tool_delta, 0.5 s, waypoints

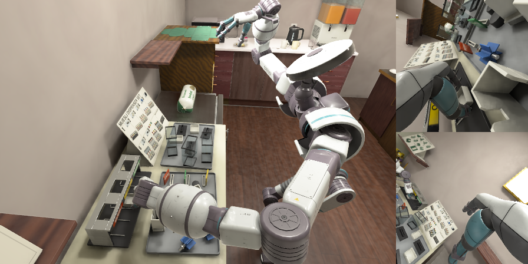R 171 300 1224, -48 88 5, -81 -42 -40, 119, tips 21 -14 152, 30 130 154, 6 130 155. L -263 822 619, -55 83 6, -9 2 -100, 33, tips 21 -21 153, 21 -94 155, 9 -55 79. Base. Camera 867, 0 59 81, 100 -1 0

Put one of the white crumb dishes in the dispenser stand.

R501500500 L470502527500488500497t500497500i500502500m500500506 B500500500
